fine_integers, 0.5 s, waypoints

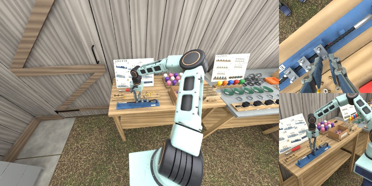R 545 83 81, 1 0 -100, 39 92 1, 18. Base. Camera 0 125 725, 68 -8 -73, -12 -99 0
54544,8297,8143,6210,30719,98,1767,0,0,0

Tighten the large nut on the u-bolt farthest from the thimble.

54376,9134,8100,-10510,29543,57,1768,-4,2,0
